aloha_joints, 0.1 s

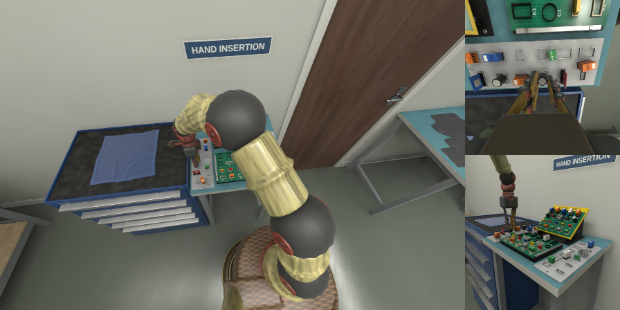R joints -35 23 26 87 0 43 121, 529 345 41, 0 0 -100, -100 -6 0, 20. Torso joints 302. Camera 48 191 820, 55 -5 -84, -8 -100 0
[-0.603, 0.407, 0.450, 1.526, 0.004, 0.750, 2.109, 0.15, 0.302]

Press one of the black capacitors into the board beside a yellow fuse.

[-0.603, 0.408, 0.450, 1.526, 0.004, 0.751, 2.109, 0.08, 0.302]
